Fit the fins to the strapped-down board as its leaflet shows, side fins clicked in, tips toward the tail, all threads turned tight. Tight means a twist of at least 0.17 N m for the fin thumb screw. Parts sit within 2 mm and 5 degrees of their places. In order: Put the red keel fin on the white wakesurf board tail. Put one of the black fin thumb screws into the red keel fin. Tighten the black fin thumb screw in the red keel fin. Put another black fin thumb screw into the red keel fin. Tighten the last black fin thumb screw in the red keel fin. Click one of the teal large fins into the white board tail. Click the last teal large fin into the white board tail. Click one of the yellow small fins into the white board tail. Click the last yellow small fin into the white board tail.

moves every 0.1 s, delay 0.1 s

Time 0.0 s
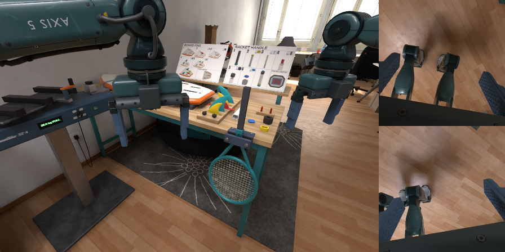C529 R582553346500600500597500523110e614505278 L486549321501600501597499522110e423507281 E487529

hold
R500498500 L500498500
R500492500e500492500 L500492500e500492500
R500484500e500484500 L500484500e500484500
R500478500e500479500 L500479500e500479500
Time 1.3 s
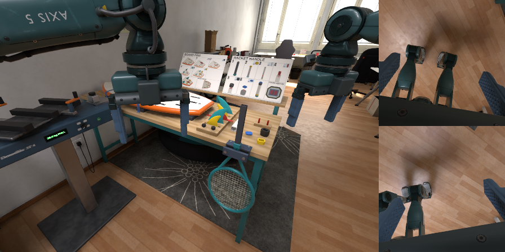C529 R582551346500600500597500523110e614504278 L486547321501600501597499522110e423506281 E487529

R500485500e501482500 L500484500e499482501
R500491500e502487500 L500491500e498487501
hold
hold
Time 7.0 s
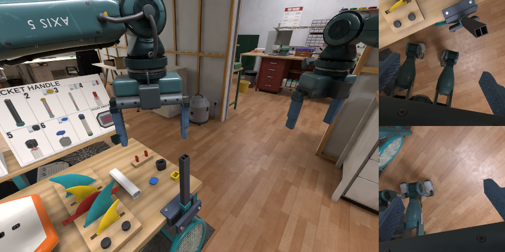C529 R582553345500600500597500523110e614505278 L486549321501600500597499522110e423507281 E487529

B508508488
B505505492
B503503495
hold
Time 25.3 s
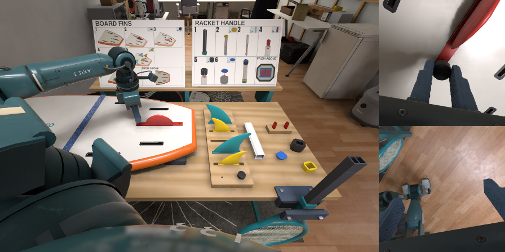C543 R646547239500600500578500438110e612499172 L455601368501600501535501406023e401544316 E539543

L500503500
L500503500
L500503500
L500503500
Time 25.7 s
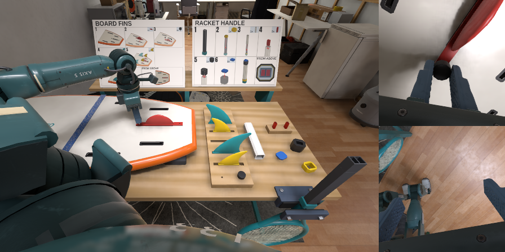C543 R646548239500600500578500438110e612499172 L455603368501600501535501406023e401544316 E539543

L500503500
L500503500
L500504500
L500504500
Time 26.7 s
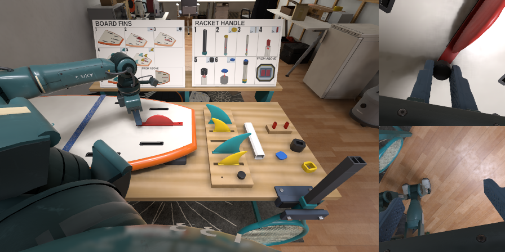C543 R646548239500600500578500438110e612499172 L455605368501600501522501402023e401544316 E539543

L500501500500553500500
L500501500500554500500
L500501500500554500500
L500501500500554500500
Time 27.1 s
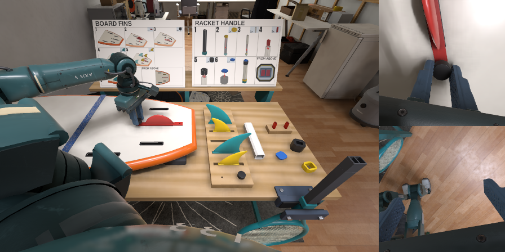C543 R646548239500600500578500438110e612499172 L455605368501600501453501412023e401543316 E539543

L500501500500554500500
L500501500500554500500e501502500
L500501500500554500500
L500501500500553500500
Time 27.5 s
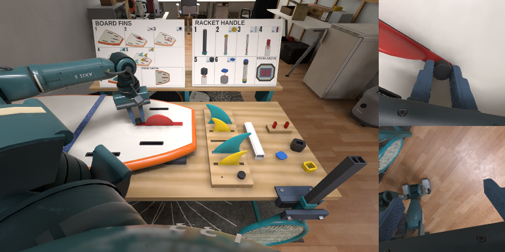C543 R646547239500600500578500438110e612499173 L455605368501600501403501474023e401543316 E539543

L500501500500553501500
L500501500500554501500
L500501500500554501500
L500501500500554501500
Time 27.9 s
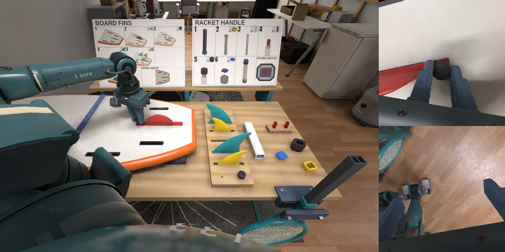C543 R646547239500600500578500438110e612499173 L455605368501600501415500553023e401543316 E539543

L500501500500553501500
Re501500500 L500500500500553500500e501503500
L500500500500554500500
L500500500500554500500
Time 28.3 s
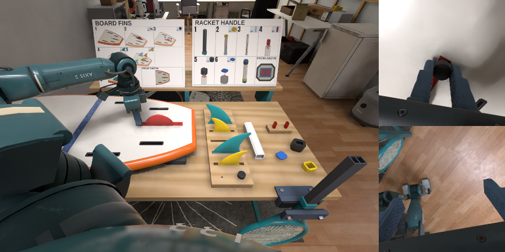C543 R646547239500600500578500438110e612499172 L455605368501600501480499598023e401543316 E539543

L500500500500554500500
L500500500500553500500
L500500500500553501500
L500500500500554501500
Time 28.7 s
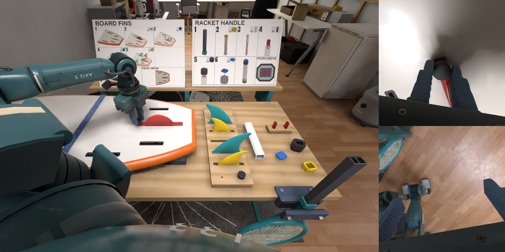C543 R646547239500600500578500438110e612499172 L455605368501600501557499582023e401543316 E539543

L500500500499554500500
Re501500500 L500500500499554500500e500503500
L500500500499554501500
L500500500499554501500
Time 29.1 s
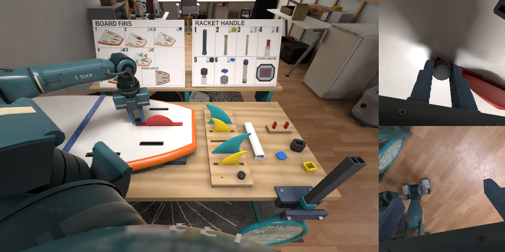C543 R646548239500600500578500438110e612500172 L455606368501600501599499514023e400544316 E539543

L500500500500553501500
L500500500500549501500
L500500500500531501500
hold
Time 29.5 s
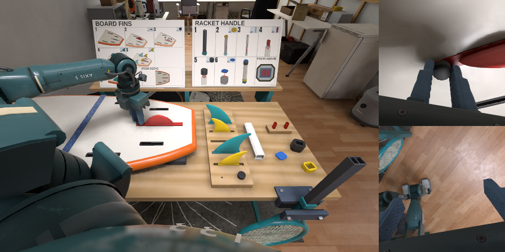C543 R646548239500600500578500438110e613500172 L455606368501600501582500443023e401543316 E539543

L500500500500502501500
hold
hold
L500499500500500500510
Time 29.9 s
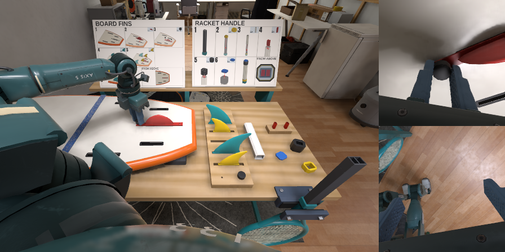C543 R646548239500600500578500438110e613500172 L455606368501600501580500440023e401543316 E539543

L499499500500496500507
L499499500501477500500
L500500500501456500500
L500500500500447500500
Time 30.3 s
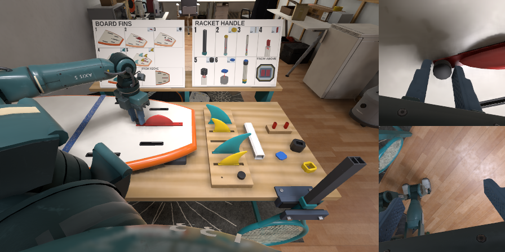C543 R646548239500600500578500438110e613500172 L455605368501600501592500461030e400543316 E539543

L500500500500446500500e501502500
L500500500500446500500
L500500500500445500500
L500500500500445500500
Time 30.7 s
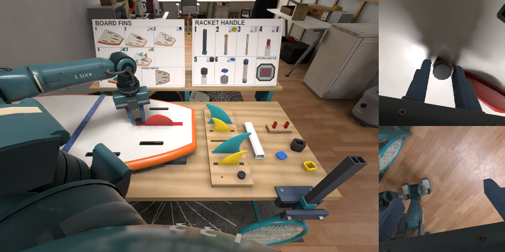C543 R646547239500600500578500438110e612499172 L455605368501600501591499541030e400543316 E539543

L500500500500446500500
L500500500500445500500
L500500500500445500500
Re501500500 L500500500501445500500e500503499
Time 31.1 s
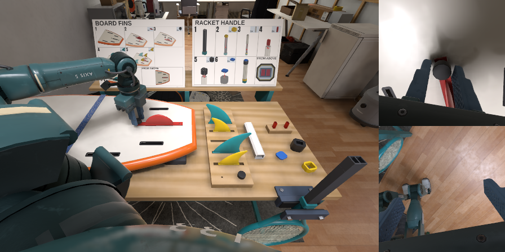C543 R646547239500600500578500438110e612499172 L455605368500600501531499595030e401543316 E539543

L500500500501446500500
L500499500501445500500
L500501499500446500500
L500500500500445500500
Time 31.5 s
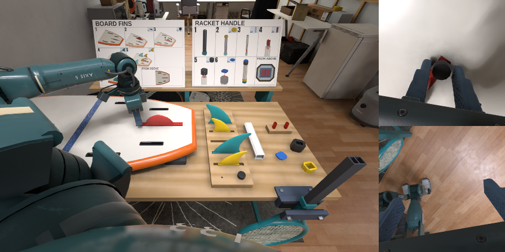C543 R646548239500600500578500438110e613500172 L455605368500600501451499587030e401543316 E539543

L500500500500445500500
L500500500500446500500
L500500500501445500500
L500500500501445500500e500503498
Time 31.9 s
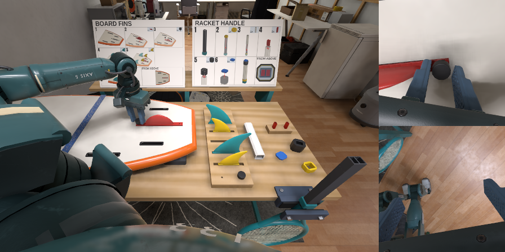C543 R646548239500600500578500438110e613500172 L455605368501600500403500523030e401543316 E539543

Re498496501 L500500500500445500500
L500500500500445500500
L500500500500446500500
L500500500500446500500e500503498
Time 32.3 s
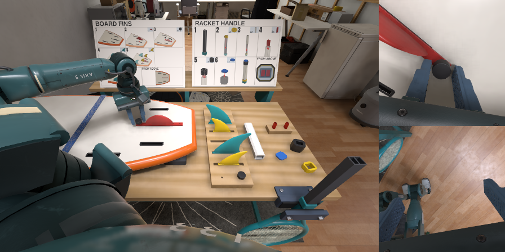C543 R646548239500600500578500438110e612499172 L455605368501600501418501443030e401543316 E539543

L500500500500445500500
L500500500501444500500
L500500500500445500500
L500500500500446500500
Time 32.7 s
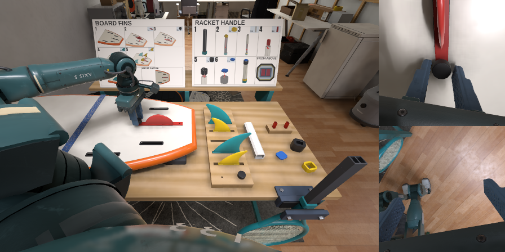C543 R646547239500600500578500438110e612499173 L455605368501600501497501400030e400543316 E539543

L501500500500449500500
L500500500500468500500
L500500500500489500500
hold
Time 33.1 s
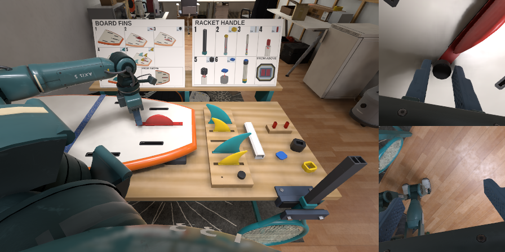C543 R646547239500600500578500438110e612499172 L455605368501600501545500411030e401543316 E539543

hold
L500500500500500500482
hold
L500501500
hold
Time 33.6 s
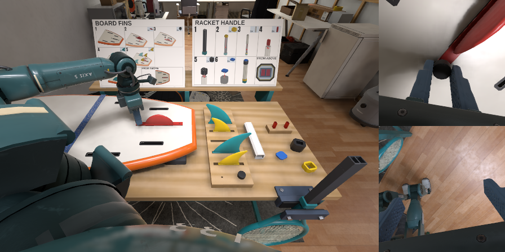C543 R646547239500600500578500438110e612499172 L455605368501600501545500411024e401543316 E539543

L500501500500504500500
L500501500500523500500
L500501500500544500500
L500501500500554500500
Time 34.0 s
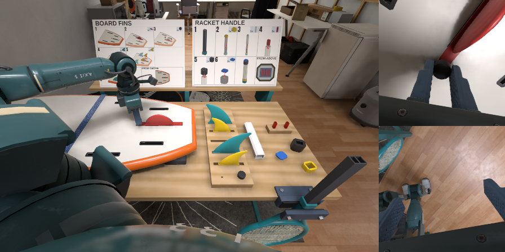C543 R646547239500600500578500438110e612499173 L455605368501600501532501405023e401543316 E539543

L500501500500555500500
L500501500500554500500
L500501500500555500500
L500501500500555500500
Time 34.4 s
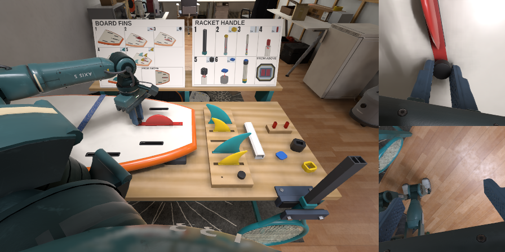C543 R646547239500600500578500438110e612499173 L455605368501600501452501412023e401542316 E539543

L500501500500555500500
L500501500500555500500
L500501499500554501500e501502500
L500501499500554501500
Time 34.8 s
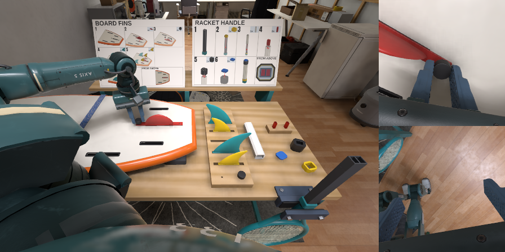C543 R646547239500600500578500438110e612499173 L455605368501600501403501477023e401542316 E539543

L500501499499555501500
L500501499499555501500
L499501500500554500500
L499501500500555500500
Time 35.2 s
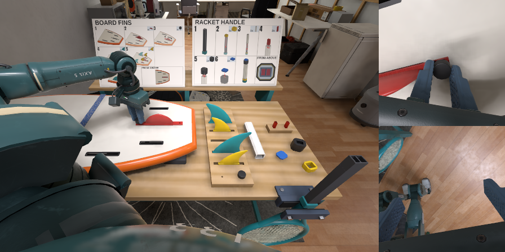C543 R646547239500600500578500438110e612499173 L455604368501600501417500556023e401542316 E539543

L499501500500555501500
L499501500500555501500
L499501500500554500500
Re501500500 L499501500500554500500e500504500
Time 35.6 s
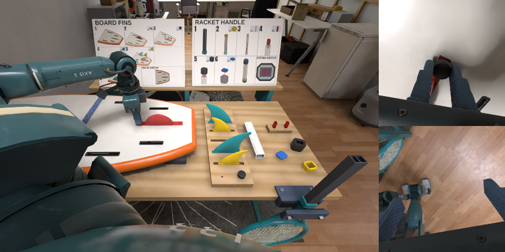C543 R646547239500600500578500438110e612499173 L455604368501600501496499600023e401541316 E539543

L499501500500555501500
L499501500500557501500
L499501500500556501500
L499501500500555500500
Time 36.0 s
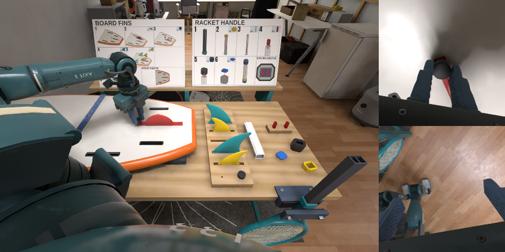C543 R646547239500600500578500438110e612499173 L455605368501600501564498577023e401542316 E539543

L499501500500555500500
L499501500500555501500
L500501500500554501500
L500501500500555501500
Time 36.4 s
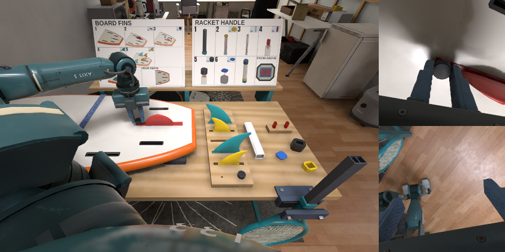C543 R646547239500600500578500438110e612499173 L455605368501600501600499505023e400542316 E539543

L500501500500551501500
L500501500500532501500
L500501500500511501500
hold
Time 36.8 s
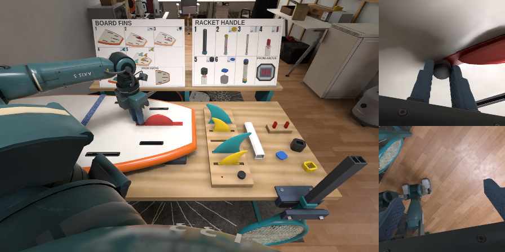C543 R646547239500600500578500438110e612499173 L455605368501600501581500441023e400542316 E539543

hold
L500501500500499501510
L500501500500499501507
L500501501500500500500
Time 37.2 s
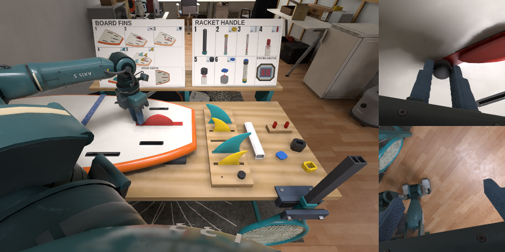C543 R646547239500600500578500438110e612499172 L455605368501600501580500439033e401542316 E539543

hold
L500500500500496500500
L500499500500477500500
L500499500500456500500
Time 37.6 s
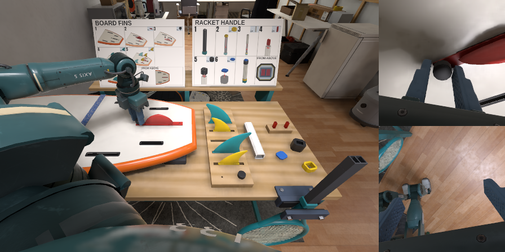C543 R646547239500600500578500438110e612499172 L455605368501600501581500441030e401542316 E539543

L500500500500446500500
L500500500500445500500
L500500500500446500500
L500500500500446500500
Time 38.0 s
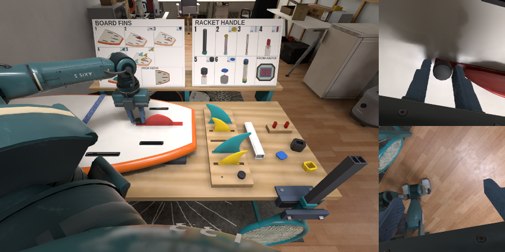C543 R646547239500600500578500438110e612499172 L455605368501600501599499511030e401541316 E539543

L500500500501445500500
L500500500500445500500
L500500500500445500500
L500500500500445500500
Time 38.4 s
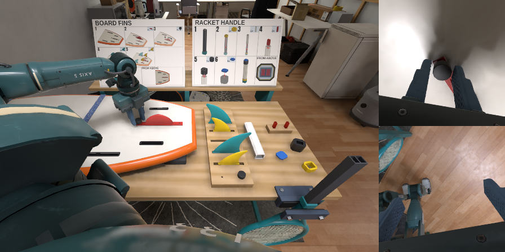C543 R646547239500600500578500438110e612499172 L455605368501600501559499581030e401541316 E539543

L500500500500445500500
L500500500500446500500
Re500500500 L500500500501445500500e500504499
L500500500501445500500
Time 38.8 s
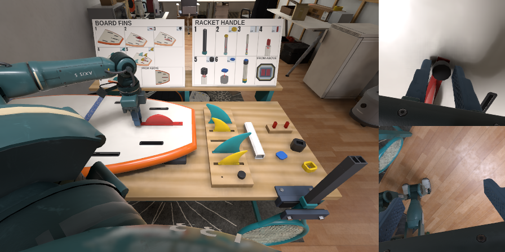C543 R646547239500600500578500438110e612499172 L455605368501600500480500598030e401541316 E539543

L501500500500446500500
L500501499500446500500
L500500500501445500500
L500500500500446500500
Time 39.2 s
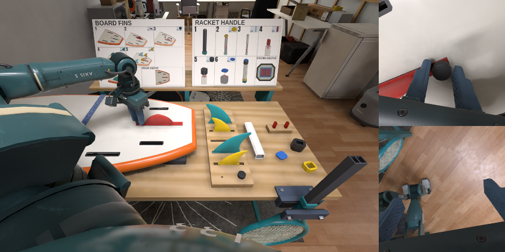C543 R646547239500600500578500438110e612499172 L455605368501600501414500551030e401541316 E539543

L500500500500445500500
L500500500500445500500
L500500500500445500500
L500500500500445500500
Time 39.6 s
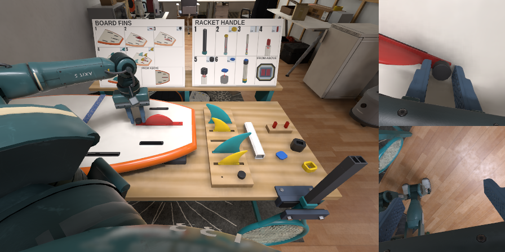C543 R646547239500600500578500438110e612499172 L455605368501600501404501471030e401541316 E539543

L500500500500445500500
L500500500500445500500
L500500500501446500500
L500500500501445500500e500502499
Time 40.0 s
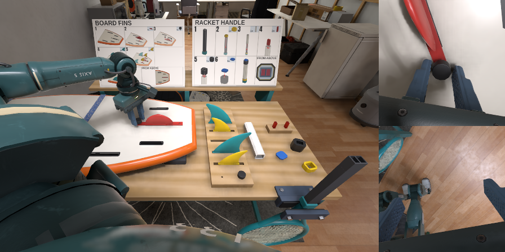C543 R646547239500600500578500438110e612499172 L455605368501600501457501410030e401541316 E539543

L500500500500445500500
L500500500500449500500
L500500500500468500500
L500500500500489500500
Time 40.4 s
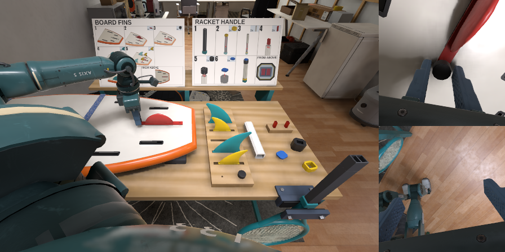C543 R646546239500600500578500438110e612499173 L455604368501600501536501407030e401541316 E539543

hold
hold
L500500500500500500482
hold
